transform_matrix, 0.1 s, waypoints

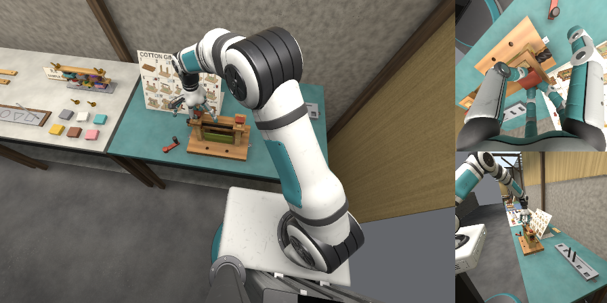R 503 413 1020, -3 -1 -100, 100 -1 -3, 24, tips 0 -23 146, 89 -29 145, 10 15 145, -11 15 145, -89 -29 145. Base. Camera 3 199 1723, 43 7 -90, 16 -99 0
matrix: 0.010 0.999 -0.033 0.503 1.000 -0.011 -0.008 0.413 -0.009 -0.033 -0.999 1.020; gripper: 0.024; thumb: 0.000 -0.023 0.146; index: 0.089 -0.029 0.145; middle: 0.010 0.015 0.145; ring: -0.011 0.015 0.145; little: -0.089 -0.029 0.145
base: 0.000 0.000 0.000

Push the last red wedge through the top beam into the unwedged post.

matrix: 0.010 0.999 -0.034 0.502 1.000 -0.011 -0.010 0.412 -0.010 -0.034 -0.999 1.012; gripper: 0.008; thumb: 0.000 0.009 0.124; middle: 0.016 -0.011 0.134; ring: -0.017 -0.010 0.135
base: 0.000 0.001 0.000
